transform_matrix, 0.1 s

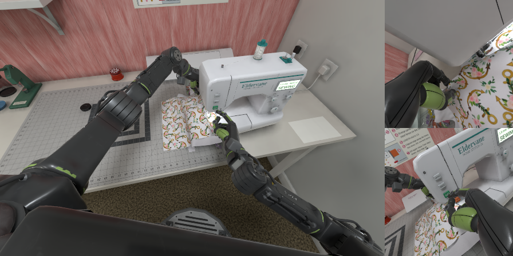R 425 -4 155, 49 77 -41, 87 -48 14, 0, tips 32 78 95, 29 110 121, 5 40 64, -10 37 59, -22 37 55. L 673 66 98, 13 0 -99, -33 94 -4, 0, tips 19 -45 122, 18 -59 124, 6 -45 62, -10 -43 56, -22 -42 51. Base. Head 8 53. Camera 96 10 580, 59 9 -80, 15 -99 0
right matrix: 0.089 0.868 0.488 0.425 0.420 -0.477 0.772 -0.004 0.903 0.136 -0.407 0.155; gripper: 0.000; thumb: 0.032 0.078 0.095; index: 0.029 0.110 0.121; middle: 0.005 0.040 0.064; ring: -0.010 0.037 0.059; little: -0.022 0.037 0.055
left matrix: -0.934 -0.331 0.130 0.673 -0.334 0.942 -0.001 0.066 -0.122 -0.045 -0.991 0.098; gripper: 0.000; thumb: 0.019 -0.045 0.122; index: 0.018 -0.059 0.124; middle: 0.006 -0.045 0.062; ring: -0.010 -0.043 0.056; little: -0.022 -0.042 0.051
base: 0.000 0.000 0.000
head: 0.147 0.928

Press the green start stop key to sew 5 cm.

right index: 0.029 0.110 0.122
left matrix: -0.934 -0.331 0.138 0.675 -0.334 0.943 0.000 0.065 -0.130 -0.046 -0.990 0.098; thumb: 0.018 -0.061 0.114; index: 0.020 -0.040 0.116; middle: 0.006 -0.045 0.063; ring: -0.010 -0.044 0.055; little: -0.021 -0.041 0.052
head: 0.145 0.927
